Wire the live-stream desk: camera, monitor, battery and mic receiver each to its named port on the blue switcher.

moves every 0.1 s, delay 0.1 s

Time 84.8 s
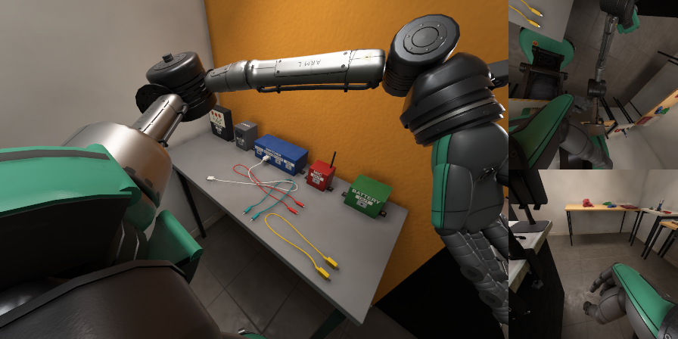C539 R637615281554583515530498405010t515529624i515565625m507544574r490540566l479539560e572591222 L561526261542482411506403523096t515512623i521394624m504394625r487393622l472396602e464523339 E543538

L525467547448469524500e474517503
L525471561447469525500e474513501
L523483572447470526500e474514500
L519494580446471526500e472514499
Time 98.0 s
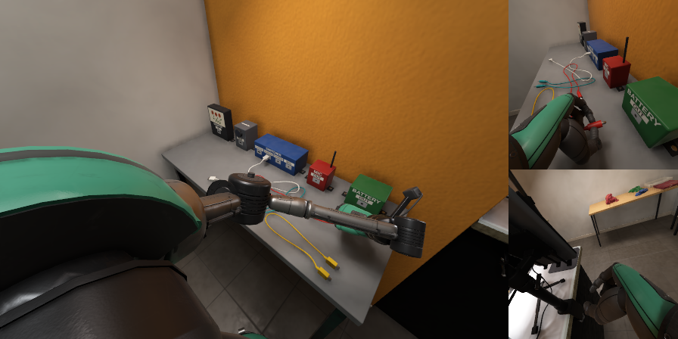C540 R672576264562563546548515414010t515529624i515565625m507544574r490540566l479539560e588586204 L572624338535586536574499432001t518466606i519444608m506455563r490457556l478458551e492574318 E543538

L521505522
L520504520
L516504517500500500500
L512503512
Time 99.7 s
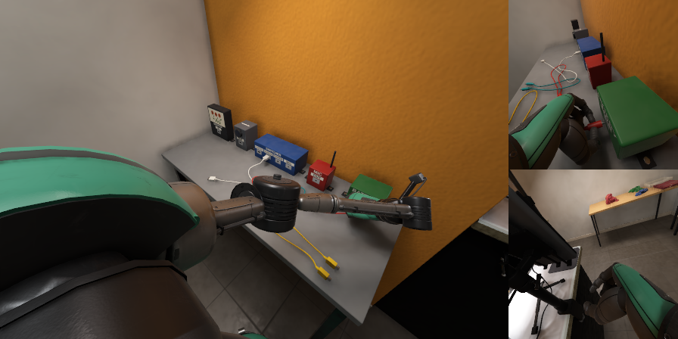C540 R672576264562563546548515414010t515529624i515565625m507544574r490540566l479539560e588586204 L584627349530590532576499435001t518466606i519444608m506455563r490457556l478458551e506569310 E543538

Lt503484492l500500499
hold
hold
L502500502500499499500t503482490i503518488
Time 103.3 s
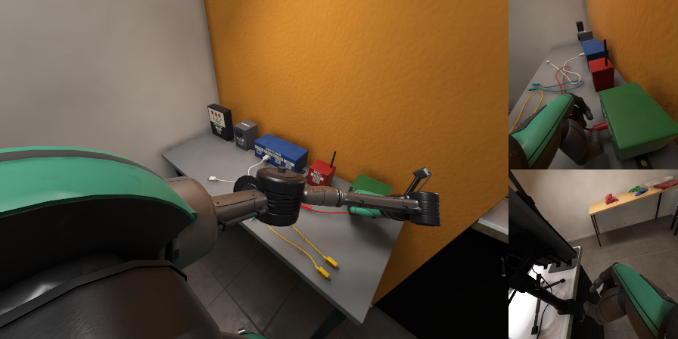C540 R672576264562563546548515414010t515529624i515565625m507544574r490540566l479539560e588586204 L582622347528590534579499438010t518471607i517435608m506457574r490459564l478460558e507565311 E543538

L475485474
L480489479r500500502l501500501
L490495490l501501501
hold
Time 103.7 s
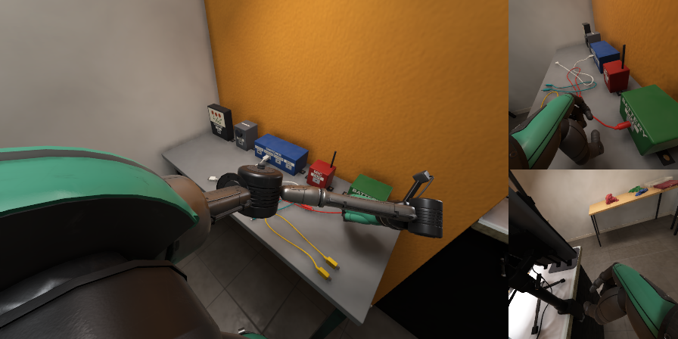C540 R672576264562563546548515414010t515529624i515565625m507544574r490540566l479539560e588586204 L574617338528590534578499438010t518471607i517435608m506457574r490459566l479461559e497568318 E543538

L500500500
hold
L496498502500504500500t500501500
L489496505500511499500e478496517
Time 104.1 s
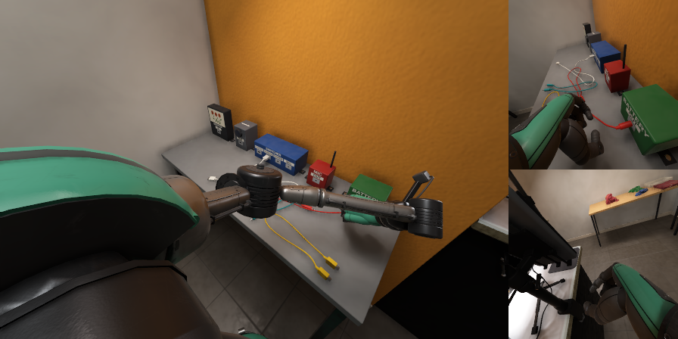C540 R672576264562563546548515414010t515529624i515565625m507544574r490540566l479539560e588586204 L573617338529590533577499437010t518471607i517435608m506457574r490460566l479461560e496568319 E543538

L483494508500517499500e466494524
L481493509500519499500e461493524
L482494510500519499500e460492521
L482495510500519499500
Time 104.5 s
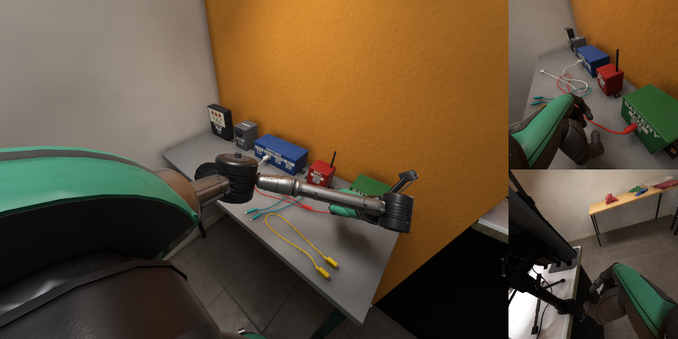C540 R672576264562563546548515414010t515529624i515565625m507544574r490540566l479539560e588586204 L566614342538589525558498419011t518472607i517435608m506457574r490460566l479461560e481565329 E543538

L482495510500519499500
L482496511500520499500
L481498512500520499500
L481499512500519499500
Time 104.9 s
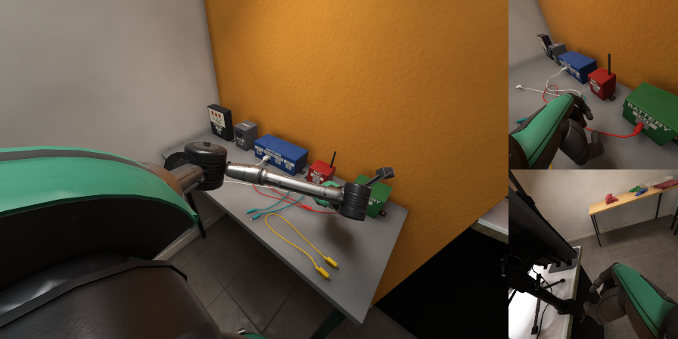C540 R672577264562563546548515414010t515529624i515565625m507544574r490540566l479539560e588586204 L559613346545588513533498405011t518472607i517435608m506457574r490460566l479461560e463561335 E543538

L481499512500519499500
L481499512500519499500
L481500512500519499500e460484500
L481500513501519498500e462482498
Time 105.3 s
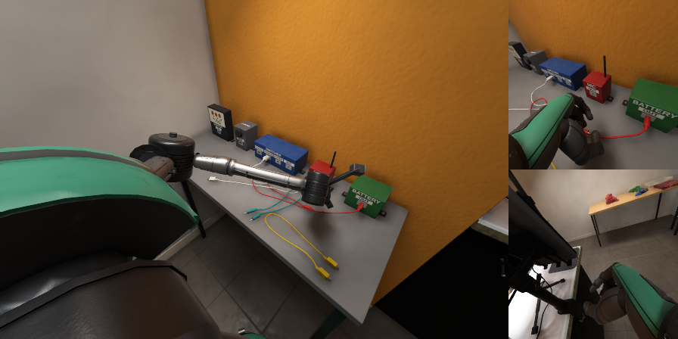C540 R672577264562563546548515414010t515529624i515565625m507544574r490540566l479539560e588586204 L551613351548588501505498400011t518472607i517435608m506457574r490460566l479461560e446556336 E543538

L480501513501519498500
L480503513500519499500
L480509513500519499500
L479515514500519499500
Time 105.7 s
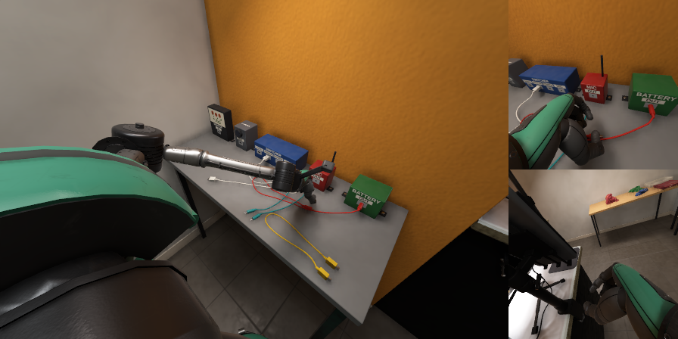C540 R672577264562563546548515414010t515529624i515565625m507544574r490540566l479539560e588586204 L544614355548587490481499402011t518472607i517435608m506457574r490460566l479461560e435551334 E543538

L477521514500519499500
L477525514500520499500
L482520512500515499500
L491509507500507499500
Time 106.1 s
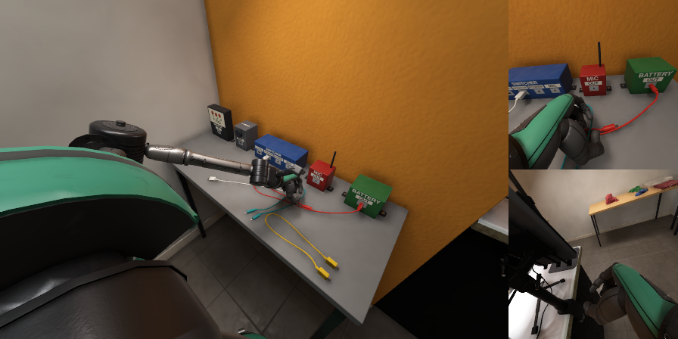C540 R672577264562563546548515414010t515529624i515565625m507544574r490540566l479539560e588586204 L534624361544586476453500412011t518472607i517435608m506457574r490460566l479461560e426547331 E543538

hold
hold
hold
hold
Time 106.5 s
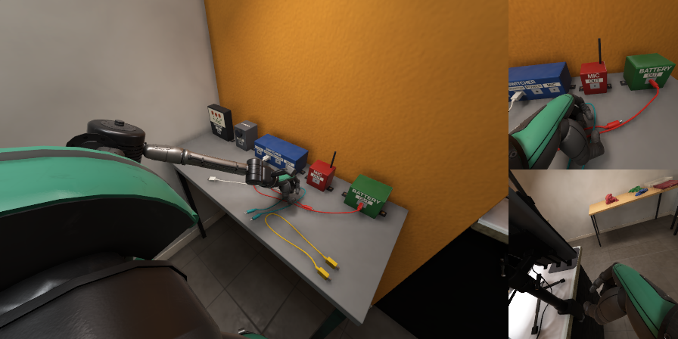C539 R672577264562563546548515414010t515529624i515565625m507544574r490540566l479539560e588586204 L534624362544586476451500413011t518472607i517435608m506457574r490460566l479461560e426547331 E543538

L514503498
L528506496
L535508495
L535508495
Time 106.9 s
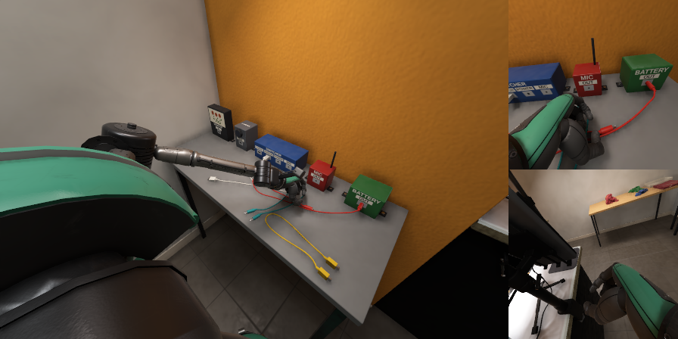C540 R672577264562563546548515414010t515529624i515565625m507544574r490540566l479539560e588586204 L543626360544586475451500413011t518472607i517435608m506457574r490460566l479461560e433551334 E543538

L533508494500500499500e529512506
L531508495
L524509496
L516512497
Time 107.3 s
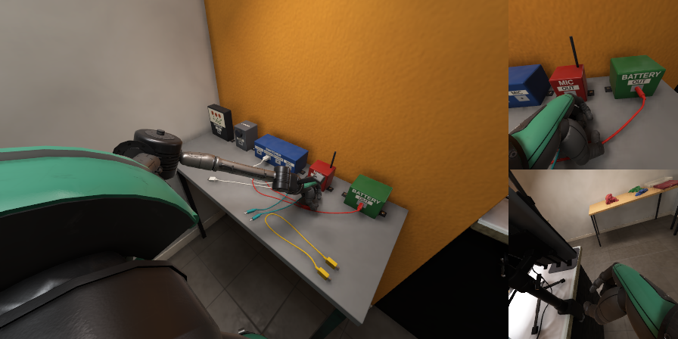C539 R672577264562563546548515414010t515529624i515565625m507544574r490540566l479539560e588586204 L556630358545586475451500413011t518472607i517435608m506457574r490460566l479461560e444556335 E543538

L508513497
L502512497
L497507494
L494503490
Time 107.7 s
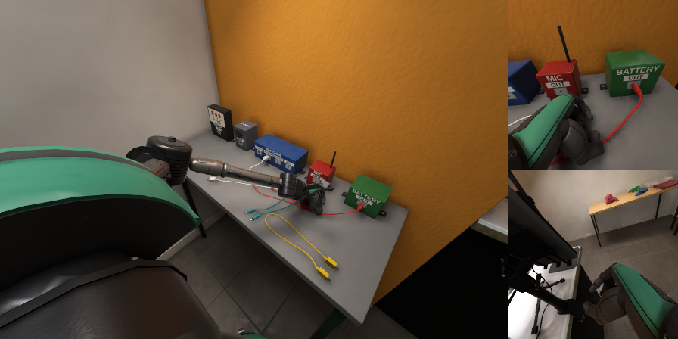C540 R672577264562563546548515414010t515529624i515565625m507544574r490540566l479539560e588586204 L557635356545586475451500413011t518472607i517435608m506457574r490460566l479461560e447560334 E543538

L492500488
L490500488t499500500
L489499493
L488500499
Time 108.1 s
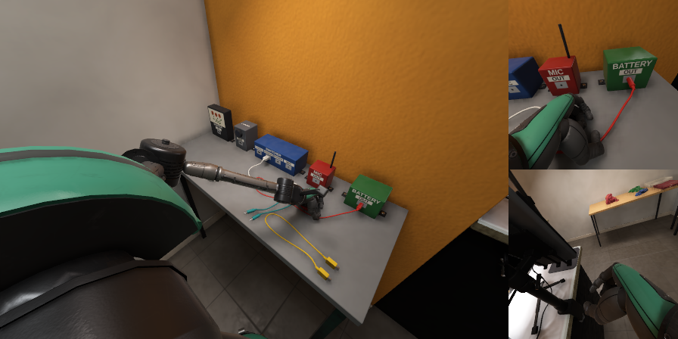C539 R672577265562563546548515414010t515529624i515565625m507544574r490540566l479539560e588586204 L554635352545586475452500413011t518472607i517435608m506457574r490460566l479461560e442560334 E543538

L487501504
L486500506
L486500508
L487500508
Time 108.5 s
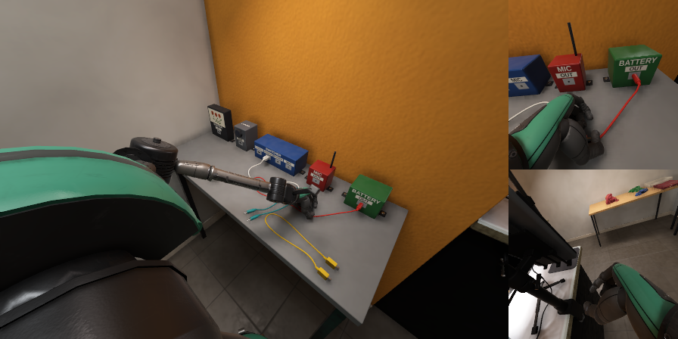C539 R672577264562563546548515414010t515529624i515565625m507544574r490540566l479539560e588586204 L548635354545586475452500413011t518472607i517435608m506457574r490460566l479461560e438558333 E543538

L489501508
L492502506
L495502504
Lt498500500
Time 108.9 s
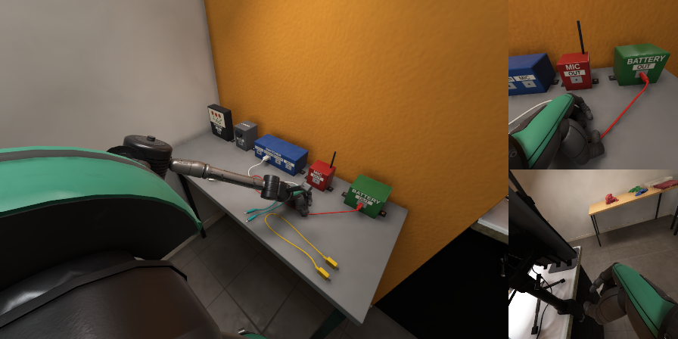C539 R672577265562563546548515414010t515529624i515565625m507544574r490540566l479539560e588586204 L545636357545586475452500413011t519472607i517435608m506457574r490460566l479461560e436557333 E543538

Lt497500499
hold
hold
L502499501t497500500
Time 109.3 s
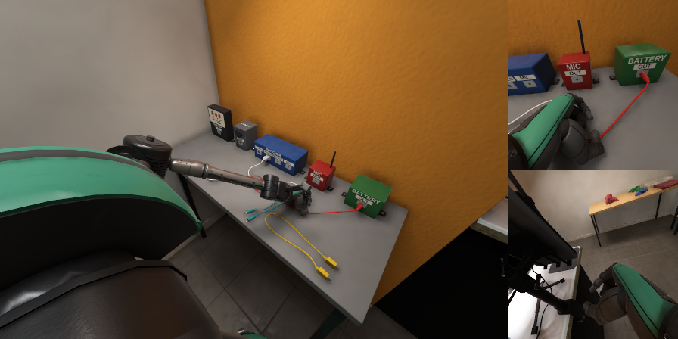C539 R672577265562563546548515414010t515529624i515565625m507544574r490540566l479539560e588586204 L545636357545586475452500412011t518471606i517435608m506457574r490460566l479461560e436557333 E543538

L504496501
L505490502t498500501
L503485502e500490504
L497483502t501500501
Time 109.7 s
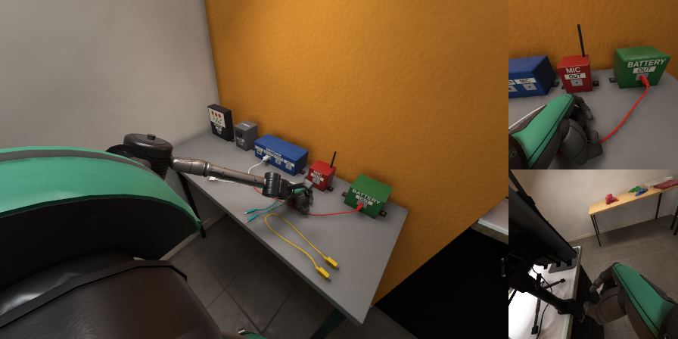C540 R672576264562563546548515414010t515529624i515565625m507544574r490540566l479539560e588586204 L546632358545586475452500413010t516471606i517435608m506457574r490460566l479461560e437555334 E543538

L491485502t502500500
L482488503
L475492503
L471494503
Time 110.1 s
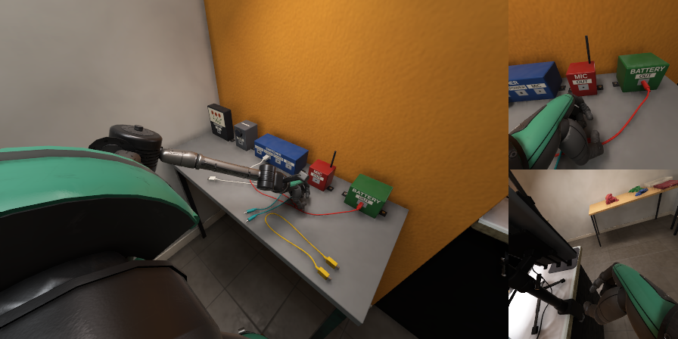C540 R672576264562563546548515414010t515529624i515565625m507544574r490540566l479539560e588585204 L539627359545586476452501412010t517471606i517435608m506457574r490460566l479461560e430550333 E543538

L470494503
L470494503
L473494503
L483497501
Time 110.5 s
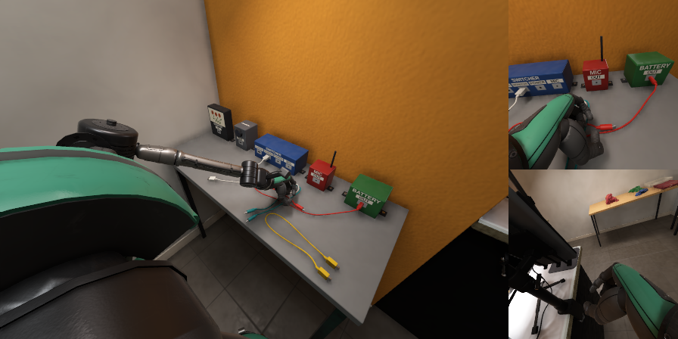C540 R672576264562563546548515414010t515529624i515565625m507544574r490540566l479539560e588585204 L527624361545586476452501412010t517471606i517435608m506457574r490460566l479461560e421545329 E543538

L494499500
hold
hold
L512506499500507501500
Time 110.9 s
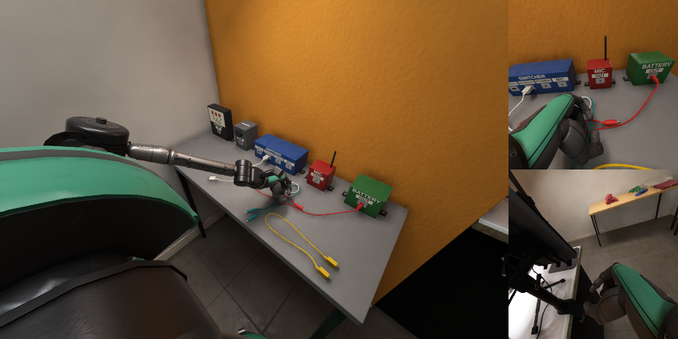C540 R672576264562563546548515414010t515529624i515565625m507544574r490540566l479539560e588585204 L526624361545586475451500413010t517471606i517435608m506457574r490460566l479461560e420544328 E543538

L522512498500514501500
L526513499500517500500
L523511500500515500500
L518510500501511500500
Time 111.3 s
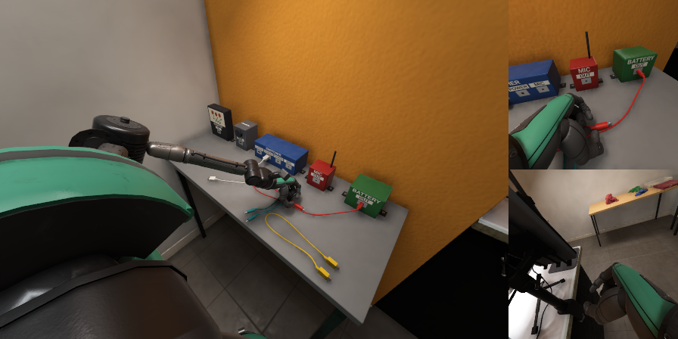C540 R672576264562563546548515414010t515529624i515565625m507544574r490540566l479539560e588585204 L534629360539586467436500423010t517471606i517435608m506457574r490460566l479461560e428546332 E543538

L510511499
L504511499500502500500
L502508502
L504504504
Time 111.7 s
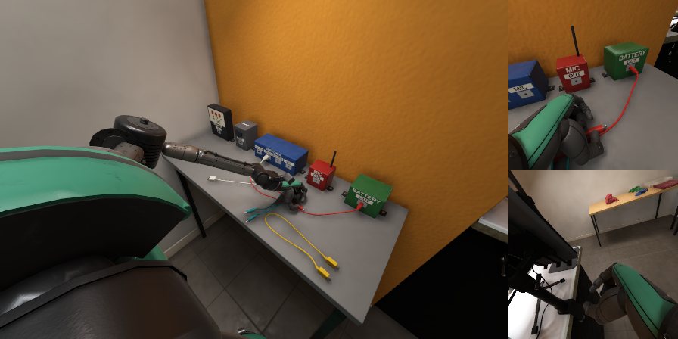C540 R672576264562563546548515414010t515529624i515565625m507544574r490540566l479539560e588585204 L538633360536586465430500428010t517471606i517435608m506457574r490460566l479461560e436548335 E543538

L505502506
L505503505
L504504504
L502503503
